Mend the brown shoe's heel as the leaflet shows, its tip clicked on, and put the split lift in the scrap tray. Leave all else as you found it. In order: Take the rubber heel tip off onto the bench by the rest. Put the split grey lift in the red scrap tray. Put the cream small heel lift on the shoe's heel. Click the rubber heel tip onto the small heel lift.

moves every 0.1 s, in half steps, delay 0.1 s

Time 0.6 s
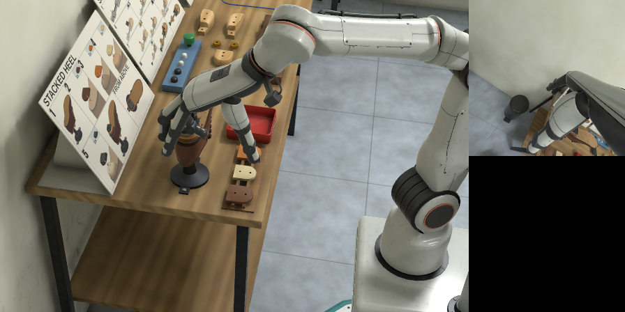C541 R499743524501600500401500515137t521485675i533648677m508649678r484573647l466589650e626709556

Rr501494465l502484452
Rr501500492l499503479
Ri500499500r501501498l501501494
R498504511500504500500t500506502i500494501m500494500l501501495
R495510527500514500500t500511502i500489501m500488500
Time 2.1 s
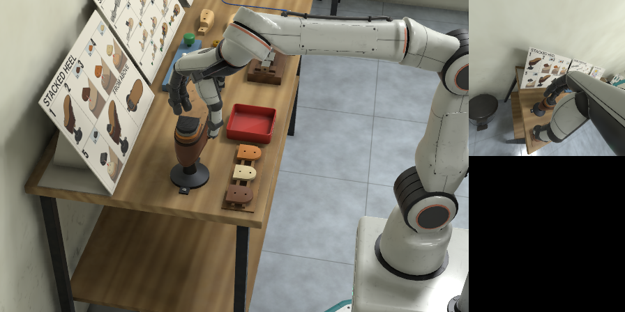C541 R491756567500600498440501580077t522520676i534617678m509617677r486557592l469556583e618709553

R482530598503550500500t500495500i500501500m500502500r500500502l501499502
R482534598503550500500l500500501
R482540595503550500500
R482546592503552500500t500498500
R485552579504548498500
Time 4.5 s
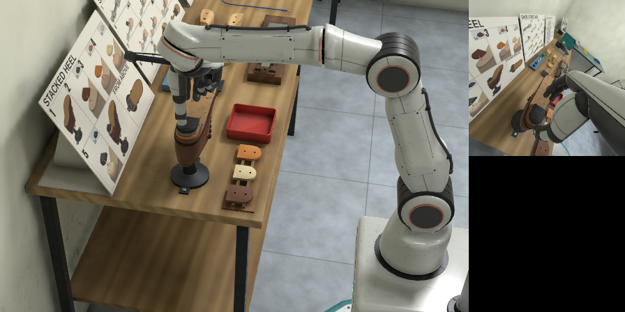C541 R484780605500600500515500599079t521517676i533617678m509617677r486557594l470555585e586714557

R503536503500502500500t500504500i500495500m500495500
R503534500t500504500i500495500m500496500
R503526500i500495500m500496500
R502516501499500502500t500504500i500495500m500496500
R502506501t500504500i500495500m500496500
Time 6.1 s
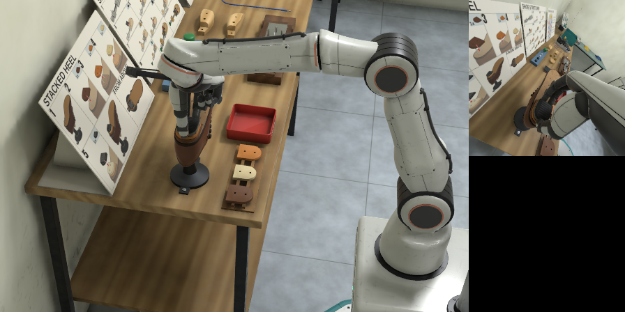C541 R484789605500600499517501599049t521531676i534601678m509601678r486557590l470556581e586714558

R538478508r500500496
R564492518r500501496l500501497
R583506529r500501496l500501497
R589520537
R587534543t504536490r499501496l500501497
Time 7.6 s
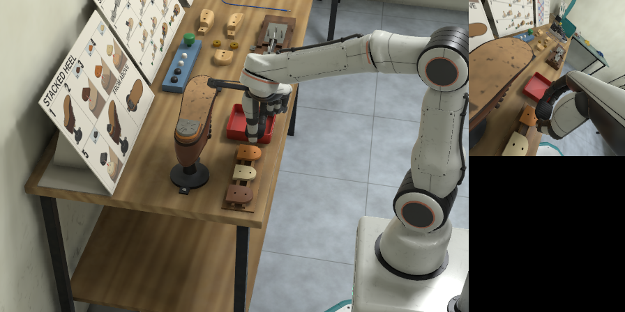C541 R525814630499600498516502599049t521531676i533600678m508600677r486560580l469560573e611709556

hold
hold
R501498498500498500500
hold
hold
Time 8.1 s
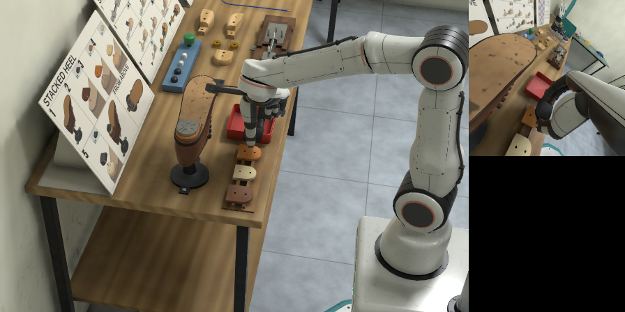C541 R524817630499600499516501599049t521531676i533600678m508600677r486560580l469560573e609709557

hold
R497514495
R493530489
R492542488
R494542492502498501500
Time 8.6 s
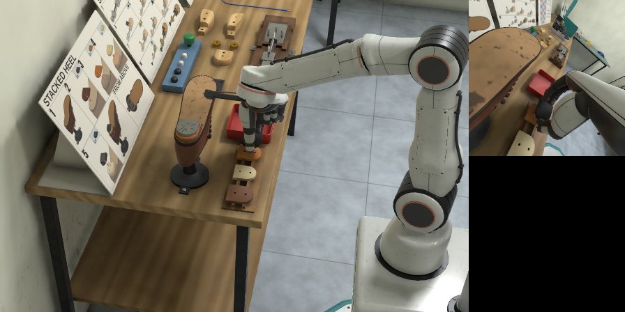C541 R523821629500600499516501599049t521531676i533600678m508600677r486560580l469560573e608709557

R498534496
R500520497
R500508500500500500500
hold
hold
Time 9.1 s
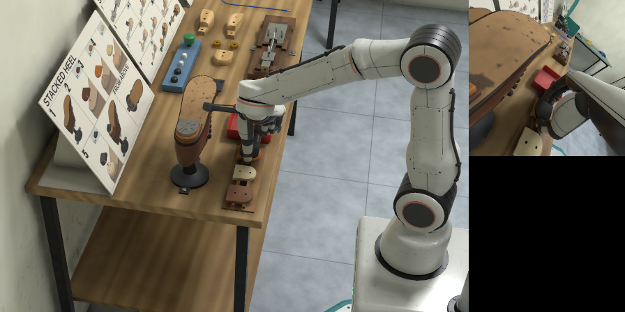C541 R522828628499600499515501599049t521531676i533600678m508600677r486560580l469560573e604710559

hold
R500498500t502519496i499490498m500492498
Rt500501500i500499500m500499500
Rt500499500i500501500m500501500
R501498498t500499500i500502500m500502500
R501496498t500499500i500502500m500502500
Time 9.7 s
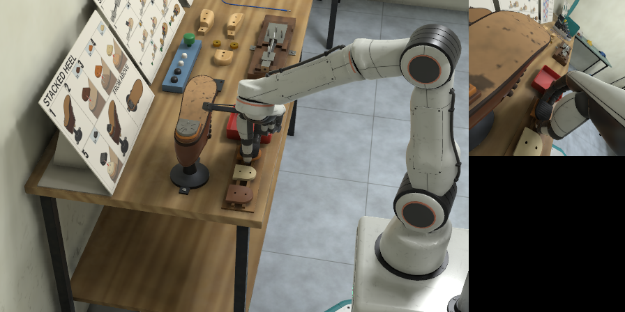C541 R522828628499600499515501599052t521528677i534601678m509601678r486560580l469560573e604710559

R502494501t500498500i500503500m500503500
R502488501t500492500i500508500m500508500r500500504l501497503
R501482498t500488500i500513500m500513500r500498505l500498504
R501470498i500511500r500497511l501497508
R504458498r500498508l500500505
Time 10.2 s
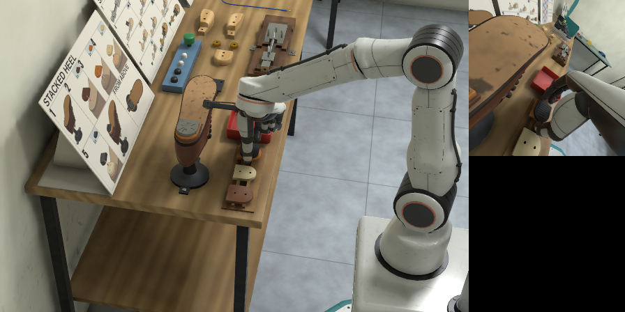C541 R522826628499600499515501599069t521521677i534611678m509611678r486559583l469557575e605710558

R505438494m500502500r500499506l501500503
R505420488r500500503l501500502
R494408479r500500503l501500502
R479404472498502499500l500500502
R462412465t500501500l500500502
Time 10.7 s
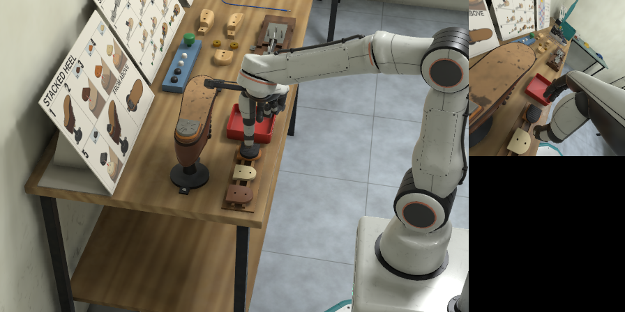C541 R522808625499600500515501599081t521515677i534617678m509617678r486557592l470556582e613709554

R446420459
R434432457
R424442456498502499500l501499501
R416454454
R413466457
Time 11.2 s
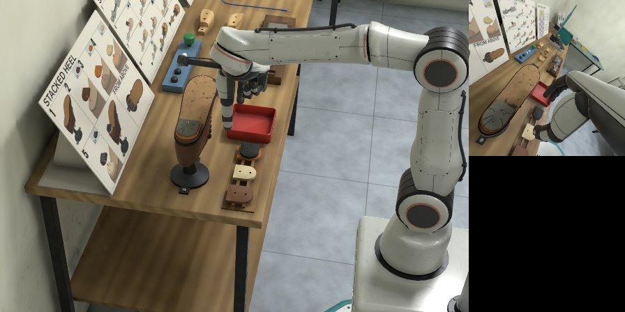C541 R507787615500600500517500599080t521516677i534617678m509617678r486557594l470556584e607709556

R413480463
R421492472499500502500
R439504482
R461510493
R482506500
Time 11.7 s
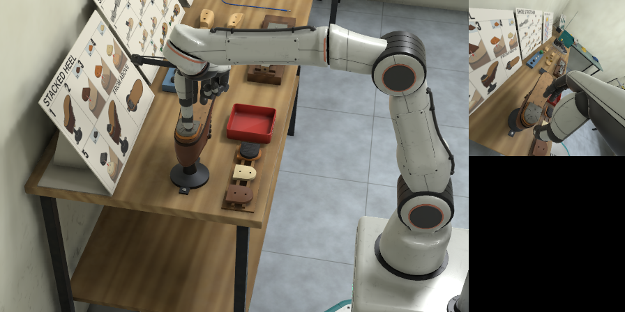C541 R486782606501600500518500598080t521516677i534617678m509617678r486557594l470555584e588714557

hold
hold
hold
hold
R503508500t500505500i500495500m500495500
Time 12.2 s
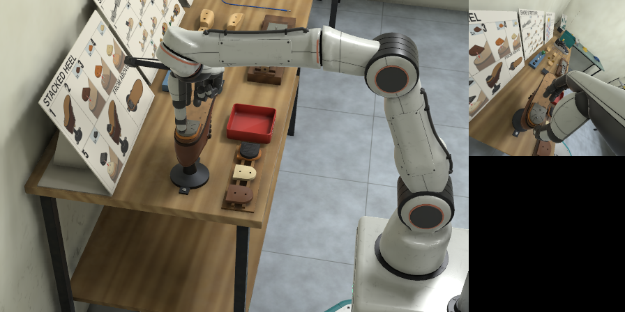C541 R484783605500600499517501598080t521516677i534617678m509617678r486557594l470555584e586714558

R503518500
R502528501t500505500i500495500m500495500
R502530501499498502500t500504500i500495500m500495500
R504528501t500504500i500495500m500495500
R504518501t500504500i500494500m500495500
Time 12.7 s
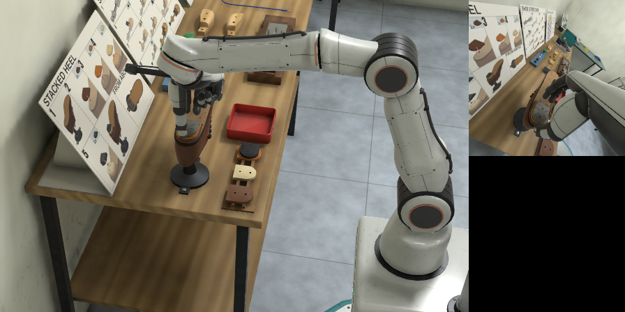C541 R484789605500600499517501599069t521521677i534611678m509611678r486557594l470555584e586714558

R503512500t500504500i500494500m500495500
R500506500t500504500i500494500m500495500
Rt500504500i500494500m500495500
Rt500504500i500499500m500495500
R503498500t500499500m501500500
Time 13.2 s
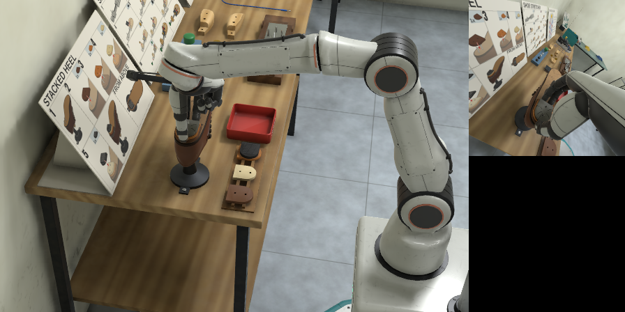C541 R484792606499600499517501599055t522527677i534602679m508603678r486557594l470555584e585714558

Rt500505499i500496499m500499499r500500499
Rt500510499i499493499m500497499r500500496l500501497
Rt501513498i499492499m500494499l501500496
Rm500494499r500500496l501501496
R503490500t501513498i499491498m500493498r500500496l501501496
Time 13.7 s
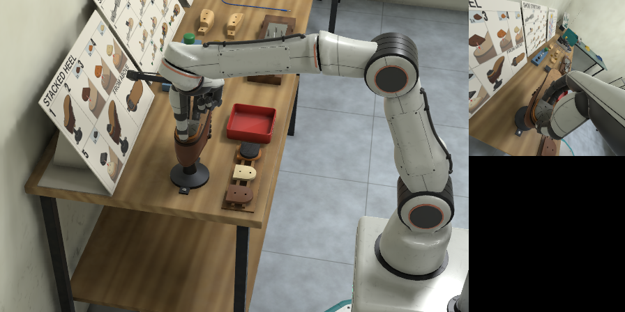C541 R484792606499600499517501599052t521528677i534601678m509602678r486557591l470556582e586714558

R503482500r500500496
R503470500r500501496l500501497
R505460504r500501496l500501497
R520456523500492500500
R539456547500484500500r499501496l500501497
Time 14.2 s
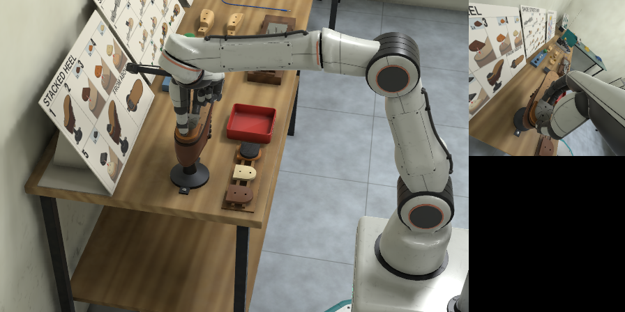C541 R484786606499600499517501599051t521528677i533600678m509601677r486557585l470558576e586714558

R556466567500478500500
R566480577500476500500
R570492584502474501500r500502498l500501498
R570500581502474501500
R569510580502474501500
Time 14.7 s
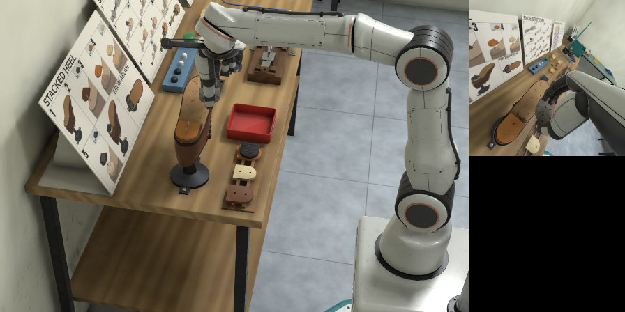C541 R498779623499600498496502600051t521528677i533600678m509601677r486559581l469559573e603710558

R567518581502476501500r499502499
R567530579502476501500
R564540576504476501500
R559554569504476501500
R553566564502474501500
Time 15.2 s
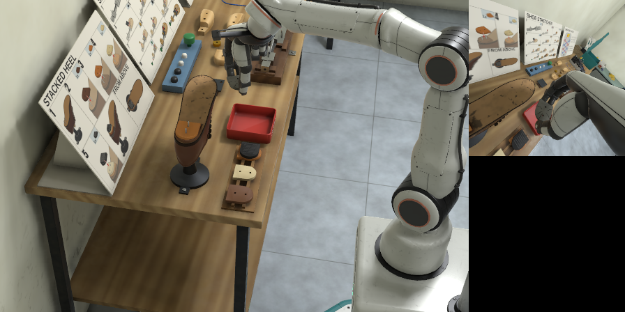C541 R515786645500600498472502596051t521528677i533600678m509601677r485561579l469560572e613709555

R544578553502474501500
R536586541503476503500
R526590528504478501500
R517584517503480500500
R508562507502486501500
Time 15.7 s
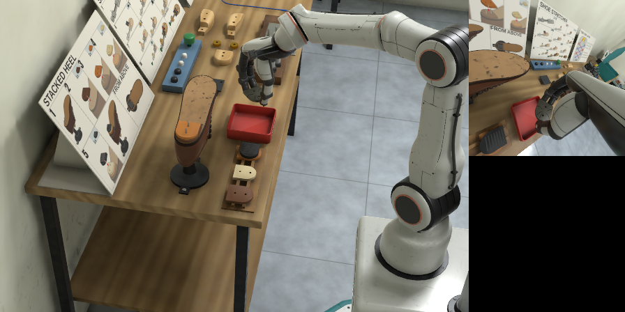C541 R526807658500600498450502586051t521528677i533600678m509601677r485561579l469560572e611709559

R503544503502490501500
R503522500
hold
hold
hold
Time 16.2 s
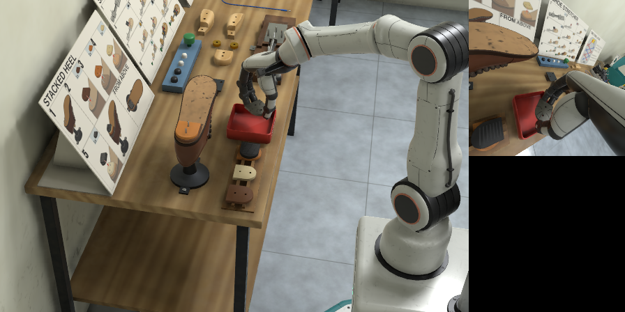C541 R528817659500600499443501582051t521528677i533600678m509601677r485561579l469560572e609709562

R498500499
hold
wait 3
Rt502514498i500492499m499494499
hold
R500500497
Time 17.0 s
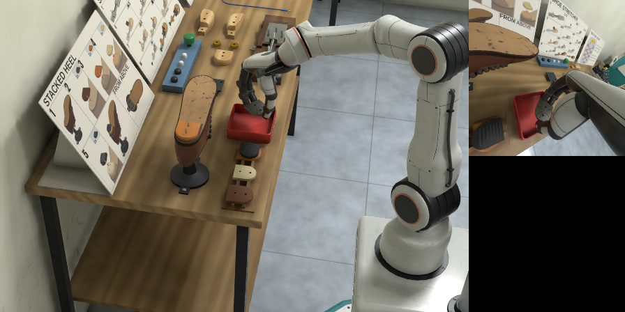C541 R527817659499600499443501582051t521528677i534600678m509601677r485561579l469560572e609709562

hold
hold
hold
R495512493
R490526487
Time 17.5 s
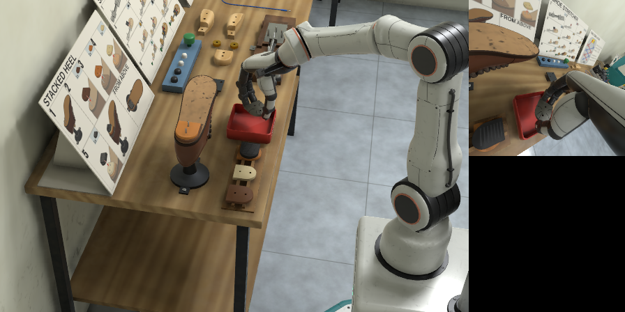C541 R527817659499600499443501582051t522528677i534600679m508601678r485561579l469560572e609709562

R490542487
R492548491502502501500
R497546495
R500534497
R501516498
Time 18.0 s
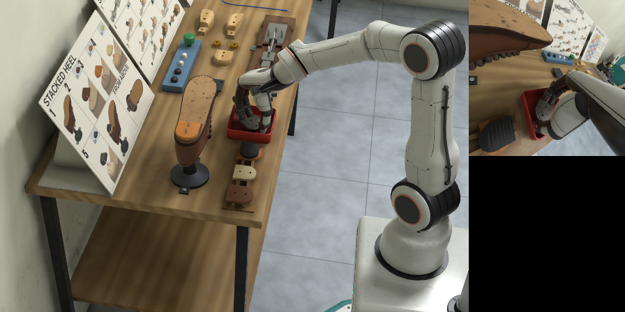C541 R525829657499600499444501583051t522528677i534600679m508601678r485561579l469560572e606710565

hold
hold
hold
R500500500t501510499i499494499m500496499
R500502500t500503500i500498500m500499500
Rt500499500i500501500m500501500
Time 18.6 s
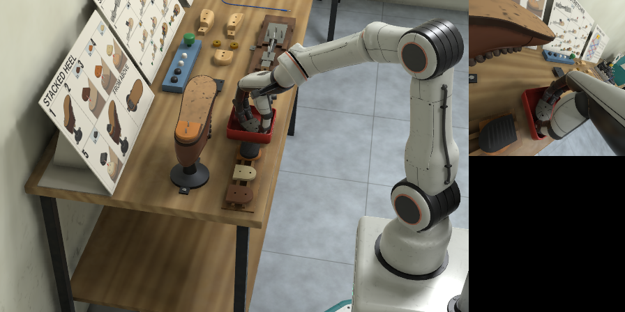C541 R525831657499600499444500583052t522528677i534601679m509601678r485561579l469560572e605710566

R501502498t500499500i500501500
R503500500t500499500i500502500m500502500
R503496500t500498500i500503500m500503500
R501486498t500495500i500508500m500506500r500499502l500499502
R500474500t500490500i500513500m500511500
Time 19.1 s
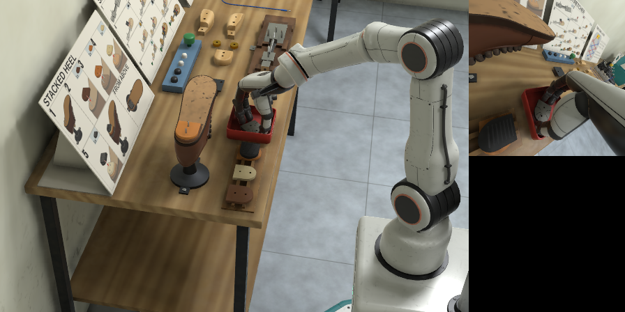C541 R525830657499600499444500583058t522525677i534604679m509604678r485561579l469560572e605710566

R500460500t500490500i500513500m500512500r500497508l501497507
R501450498t500494500r500498506l502496506
R504452495500496500500i499503499r501496506l501498507
R509462489500492500500r501498505l500500504
R518470470500484500500l500501504
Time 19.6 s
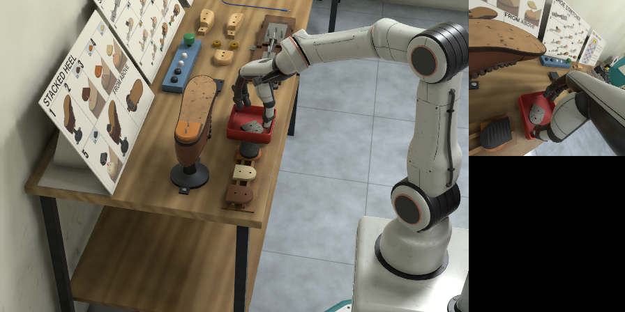C541 R526820656499600499442500582081t522515677i534617678m509617678r486556588l469556580e609709562

R520476449498474499500r500500503
R515482431499468502500r499501502l501500502
R507488421499464502500r499501502l501499501
R501494416497464500500r500501502l501499501
R493498415497464500500
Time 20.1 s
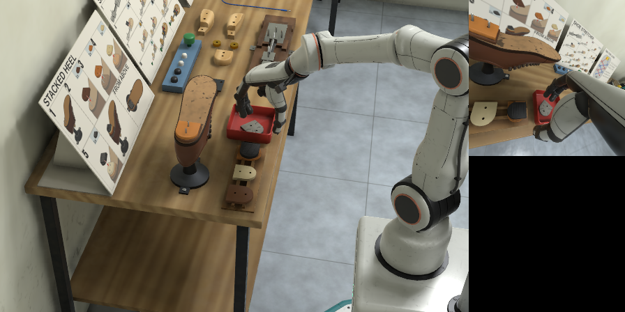C541 R529815640499600500423499563081t522515677i533618678m509617678r486557593l470556584e618709551

R489502414497464500500
R487504417497464500500
R482508419497464500500
R477514420497464500500
R472518431497466500500
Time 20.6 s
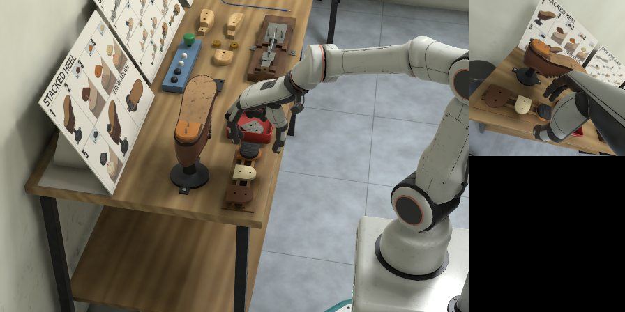C541 R526816618499600501406499534081t522515677i533618678m509617678r486557594l470555585e625710544

R470520446496472502500
R472520465496478502500
R480518483497486500500
R488510495497494500500
R496504499
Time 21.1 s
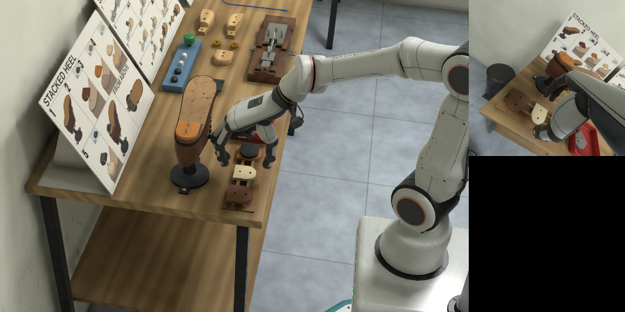C541 R519821607500600500401500514081t522515677i533618678m509617678r486557594l470555585e623709548

R500500500499500502500
hold
hold
hold
R502508501t500504499i500495500m500495499
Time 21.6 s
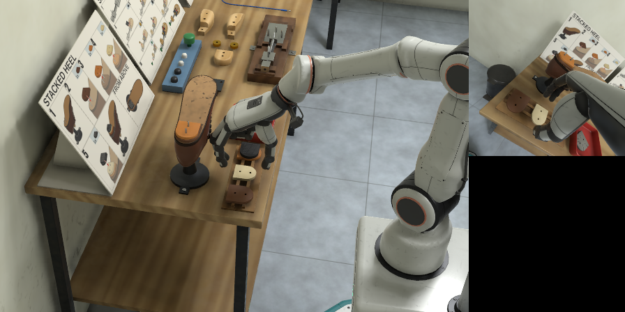C541 R519821607499600499401499514081t522515677i533618678m509617678r486557594l470555585e622709548

R502518504
R503528505t500504500i500495500m500495500
R502532504t500504500i500495500m500496500
R502530504t500504500i500495500m500496500
R502522501t499504500i500495500m500495500
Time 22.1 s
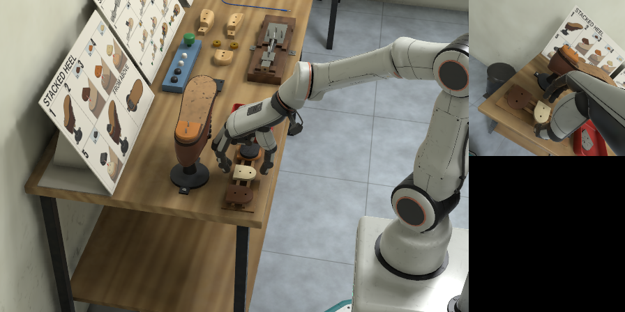C541 R519827608500600499401500514069t522521677i533611678m509611678r486557594l470555585e619709551

R502514501t499504500i500496500m500496500
R500506500t500504500i500496500m500496500
R500502500t500504500i500496500m500496500
Rt500504500i500496500m500496500
Rt500504500i500496500m500496500
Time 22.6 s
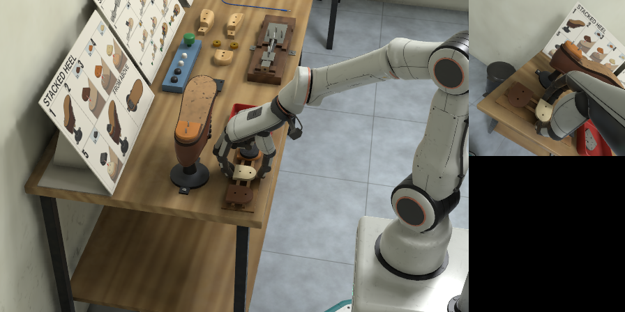C541 R519830609499600499401500514056t521527677i533604678m508604678r486557594l470555585e617709552

Rt500499500i500496500m500496500
Rt500502500i501500500m501500500
Rt500508499i500499500m500499500r499501498l500500498
R500496500t501514498i500497499m500497499r500500496l501500496
R500482500i499495499m500495498r500500496
R501464498500504500500t501512498i499492499m500492498r500500496l501501496
